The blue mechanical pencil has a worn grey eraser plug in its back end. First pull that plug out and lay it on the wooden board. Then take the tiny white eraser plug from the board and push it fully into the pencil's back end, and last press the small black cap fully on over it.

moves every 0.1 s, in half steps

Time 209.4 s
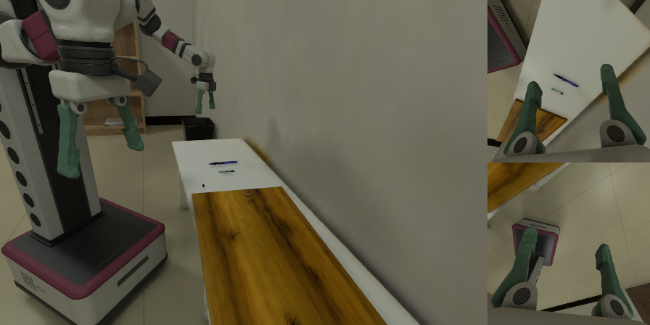C525 R450545339500600500458500409100e399507368 L461574537500600500542500591100e405490535

hold
L509498491498500500500
L522496478496500498500
L538496460492500497500
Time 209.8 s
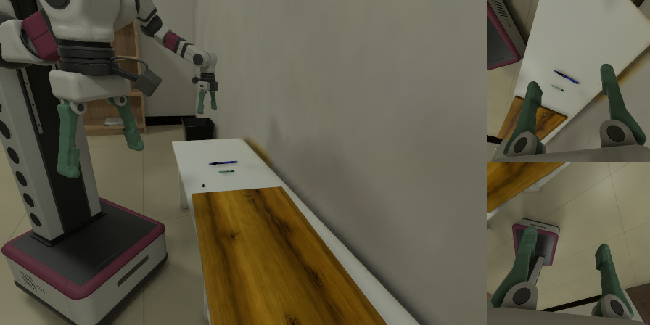C525 R450545339500600500458500409100e399507368 L464574534501600498542502591100e407491534

L554494441486502497500
L563488432484502496500
L566484428484502496500
L564482428484502496500
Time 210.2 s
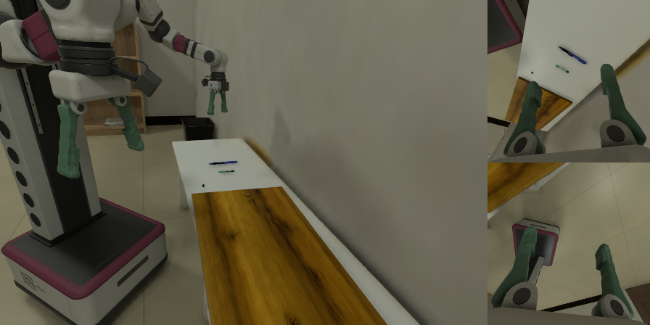C525 R450546339500600500458500409100e399507368 L478571518504599486544511589100e416495529

L562478428486504495500
L560474426484504494500
L558472425484504496500
L556468427484506496500
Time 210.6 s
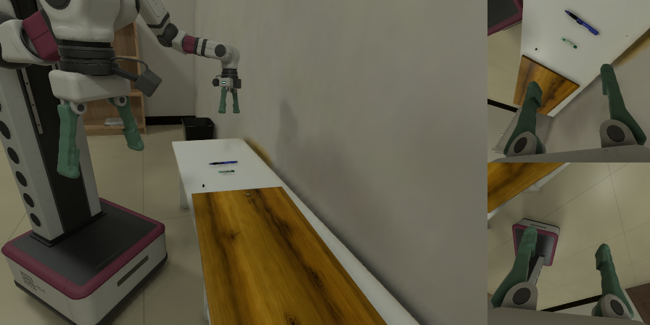C525 R450545339500600500458500409100e399507368 L491565502506597475547520586100e426499523

L554464427484508496500
L550462427486508497500
L548460426486508497500
L540464438488506497500
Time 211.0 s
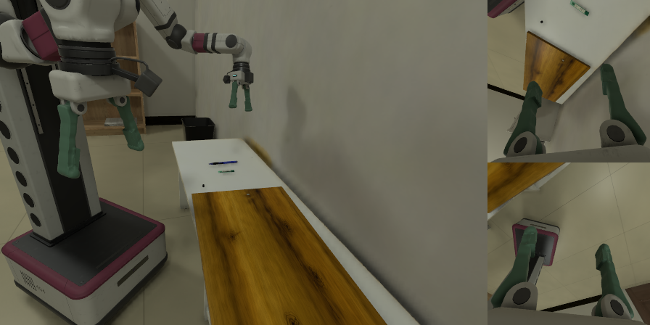C525 R450546339500600500458500409100e399507368 L502556486507593464553527580100e436500516

L529474455490504497500
L517484474
hold
L500498500
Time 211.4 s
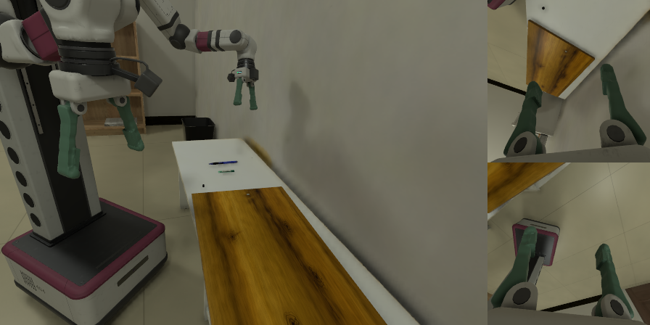C525 R450546339500600500458500409100e399507368 L505554481507592461554529579100e440499512

hold
L500500500
R500502500 L500504500
R500510500e500510500 L500510500e500510500
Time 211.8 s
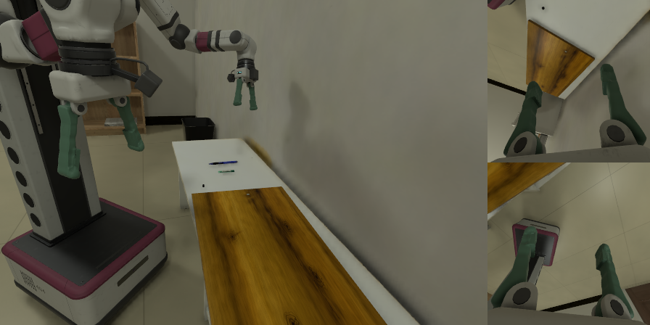C525 R450546339500600500458500409100e399507368 L505554481507592461554529579100e440500512

R500522500e500522500 L500520500e500522502
R500530500e500532500 L500530500e500532502
R500538500e500538500 L500538500e500538500
R500546500e498542500 L500546500e500542498
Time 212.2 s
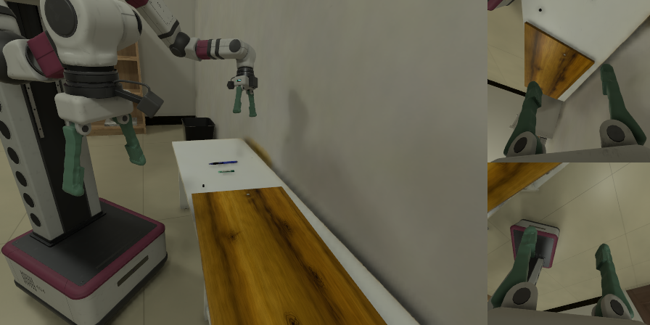C525 R450554339500600500458500409100e399514368 L505562481507592461554529579100e440506512

R498550500e498542502 L500552500e500544496
R500544500e498540500 L500546500e500542498
R500540500e500540500 L500538500e500540502
R500538500e500540500 L500538500e500540502
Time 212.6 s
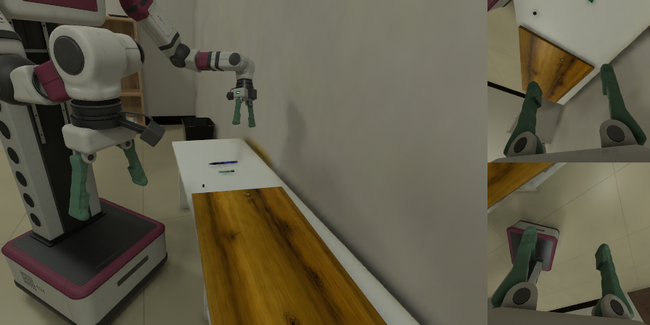C525 R450564339500600500458500409100e399523368 L505572481507592461554529579100e440516512

R500540500e500540500 L500540500e500540500
R500542500e500540500 L500540500e500540500
R500540500e500540500 L500538500e500540502
R500538500e500540500 L500540500e500540500
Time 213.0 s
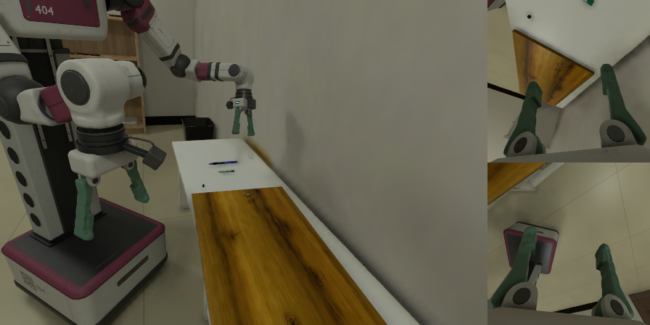C525 R450573339500600500458500409100e399532368 L505581481507592461554529579100e440525512

R500536500e500540500 L500538500e500538502
R500540500e500540500 L500540500e500540500
R500542500e500540500 L500540500e500540500
R500540500e500540500 L500540500e500540500
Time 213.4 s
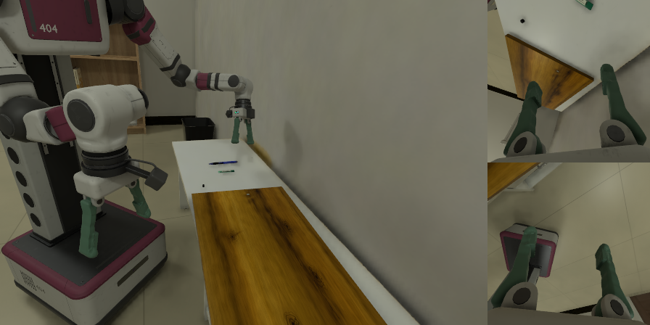C525 R450582339500600500458500409100e399541368 L505590481507592461554529579100e440534511

R500540500e500540500 L500540500e500540500
R500538500e500540500 L500538500e500540502
R500538500e500540500 L500538500e500540502
R500538500e500540500 L498540500e500540502
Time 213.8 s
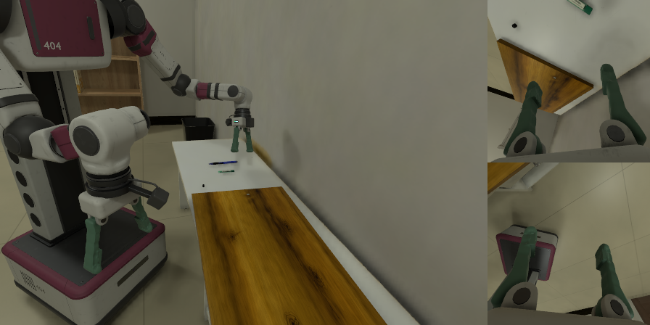C525 R450591339500600500458500409100e399550368 L505599481507592461554529579100e440543512

R500540500e500540500 L498540500e500540500
R500540500e500540500 L500540500e500540500
R500536500e500540500 L500536500e500538502
R500528500e502538498 L500528500e501536506
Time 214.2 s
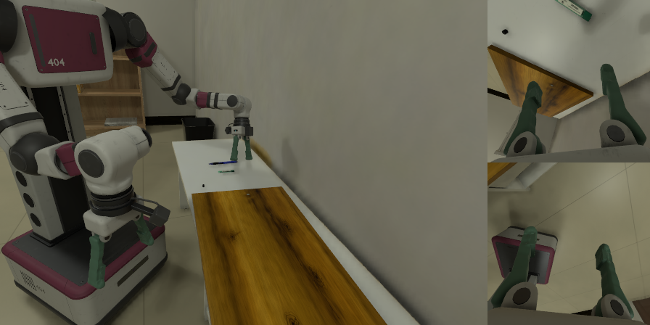C525 R450599339500600500458500409100e399559368 L505608481507592461554529579100e440552512

R500518500e502528498 L500518500e501526506
R498508500 L500508500
hold
hold
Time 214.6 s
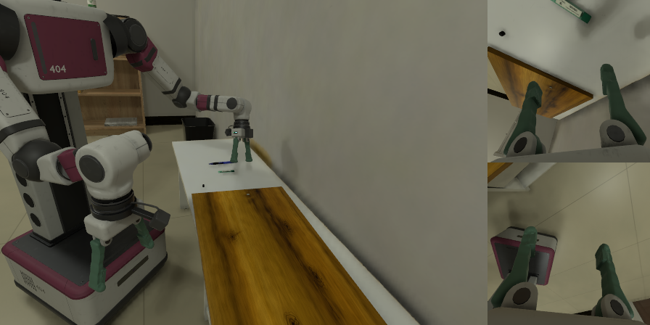C525 R450601339500600500458500409100e399563368 L505609481507592461554529579100e440555513

hold
L487504513504490504460
R500502500 L471508531509478511460
L455512550516464516460
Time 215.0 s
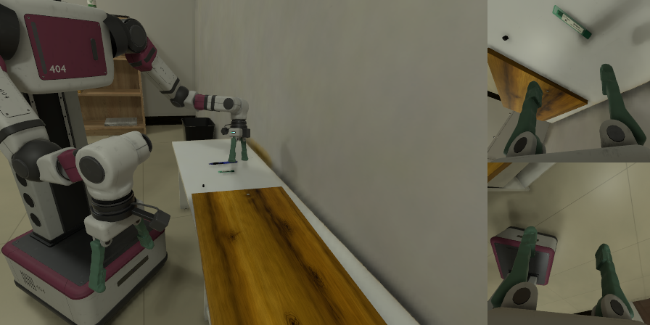C525 R450601339500600500458500409100e399563368 L501610485506594467543528586097e437555515

L441514562520450520500
L435516568522444520460
L433516568524444519460
L433516568525442515460
